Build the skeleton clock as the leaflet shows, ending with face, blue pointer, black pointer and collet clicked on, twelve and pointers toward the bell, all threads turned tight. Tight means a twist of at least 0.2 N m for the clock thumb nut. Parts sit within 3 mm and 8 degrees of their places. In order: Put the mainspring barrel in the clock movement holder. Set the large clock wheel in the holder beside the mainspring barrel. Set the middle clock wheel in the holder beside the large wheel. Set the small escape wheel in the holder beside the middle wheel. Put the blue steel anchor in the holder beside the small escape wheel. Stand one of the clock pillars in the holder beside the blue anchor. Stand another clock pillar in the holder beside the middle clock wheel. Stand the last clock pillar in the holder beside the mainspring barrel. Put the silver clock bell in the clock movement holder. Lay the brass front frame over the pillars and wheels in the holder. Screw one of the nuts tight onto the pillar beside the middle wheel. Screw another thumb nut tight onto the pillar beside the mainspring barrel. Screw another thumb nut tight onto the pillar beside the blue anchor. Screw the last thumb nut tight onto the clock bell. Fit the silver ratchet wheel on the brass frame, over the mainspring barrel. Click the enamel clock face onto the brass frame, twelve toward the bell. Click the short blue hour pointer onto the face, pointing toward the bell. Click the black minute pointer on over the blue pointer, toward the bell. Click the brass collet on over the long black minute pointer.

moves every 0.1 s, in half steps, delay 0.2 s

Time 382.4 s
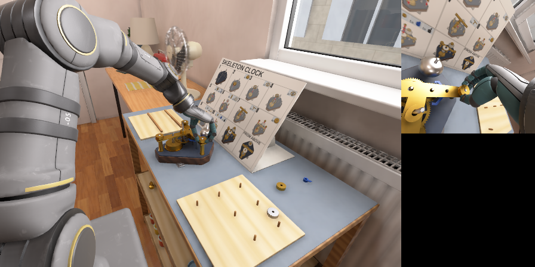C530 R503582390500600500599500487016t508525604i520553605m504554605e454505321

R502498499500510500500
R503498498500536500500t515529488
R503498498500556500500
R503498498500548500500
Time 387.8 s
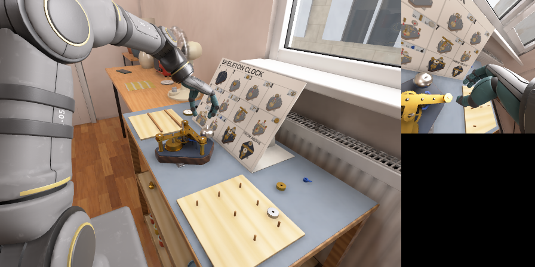C530 R502561392500600500599500485029t513518605i520560605m505561605e454501319

B501559500
B501563500
B501563500
B500559500
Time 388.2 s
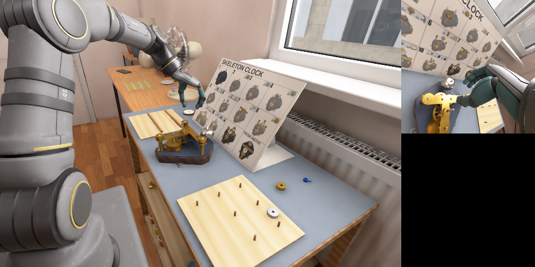C530 R492562411500600500599500485029t513518605i520560605m505561605e444501338

B500553500
B500544500
B501533500
B501520500
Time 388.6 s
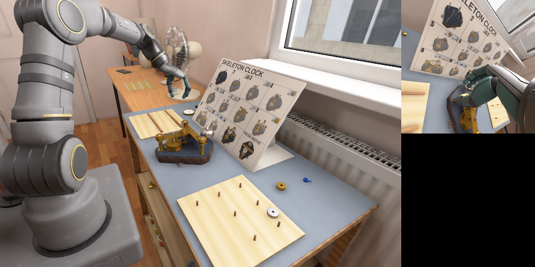C530 R479562434500600500599500485029t513518605i520560605m505561605e432501361

hold
hold
hold
hold
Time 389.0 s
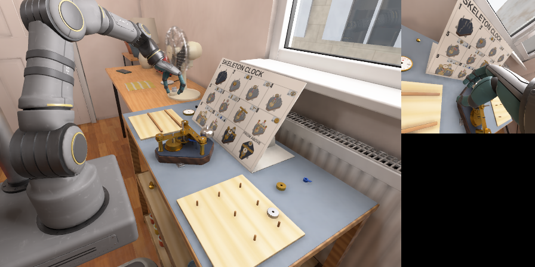C530 R475562443500600500599500485029t513518605i520560605m505561605e428501369

hold
R503500498
R512502493498498504500
R522506486496496509500
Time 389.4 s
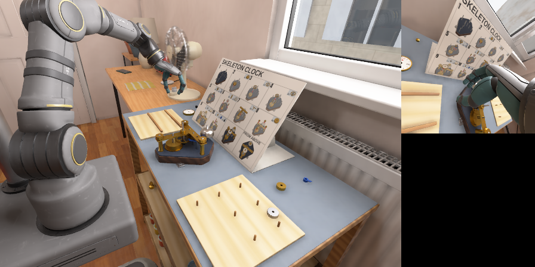C530 R475562443500600500599500485029t513518605i520560605m505561605e428501369

R536512475493492516500
R551518464489488521500
R563522454489484528500
R576524444489480532500
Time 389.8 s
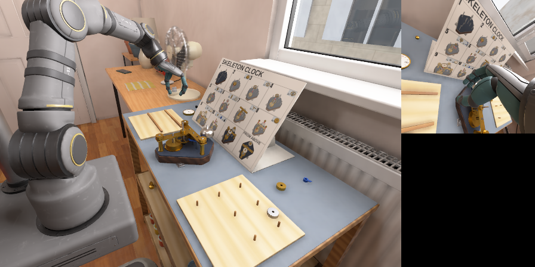C530 R478563441496600498599504487029t513518605i520560605m505561605e429501369

R586522433493476535500e555492475
R593520422497472537500e560492468
R598516411503468536500e560490460
R602512402510466531500e556492454
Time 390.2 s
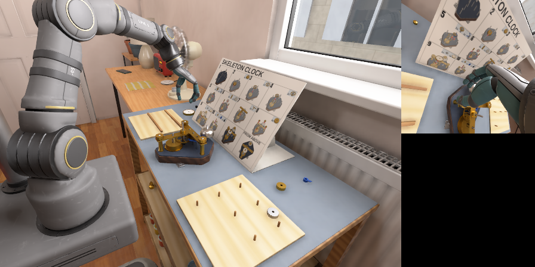C530 R489567432479597490598520497029t513518605i520560605m505561605e436500367

R606508394517464527500e552490447
R608500386523462519500e546490441
R609496376525462510500e541490437
R608490370528464499500e532490433
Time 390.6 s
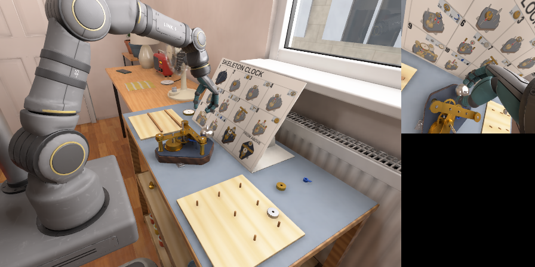C530 R504569417463592488591538516029t513518605i520560605m505561605e446499359

R603486363527468490500e524492433
R599484359525470480500e514492435
R589482355521474473500e507492439
R580480356516478469500e500492443
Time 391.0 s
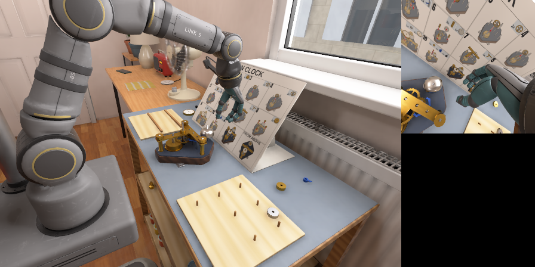C530 R522568397462592495584537540029t513518605i520560605m505561605e452497349

R571478360512482467500e496492448
R560480369507486465500e493494455
R550482380502490468500e491494463
R539484396498494471500e491496470
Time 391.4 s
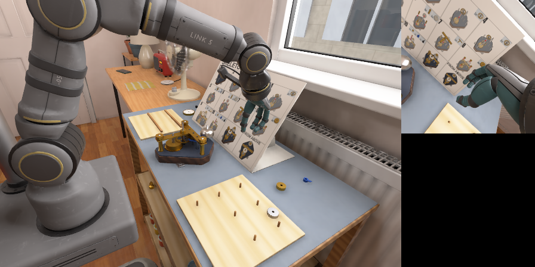C530 R536565374478598501582518554029t513518605i520560605m505561605e453496339

R529486414497496476500
R520490434497496483500
R513492457497498488500
R509496476
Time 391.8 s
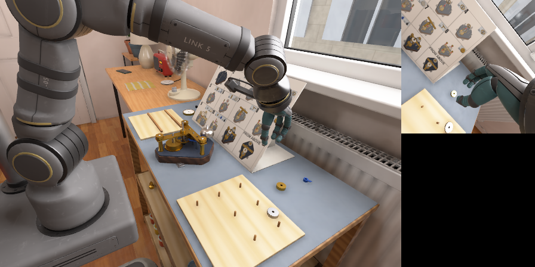C530 R544562356495600501581504558029t513518605i520560605m505561605e451495334

hold
hold
hold
hold
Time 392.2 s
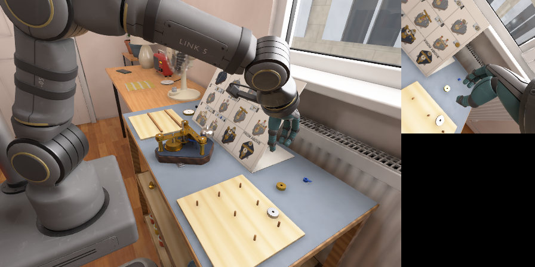C530 R546561350500600500581500559029t513518605i520560605m505561605e450495333

hold
hold
R499500503
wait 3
R500500500
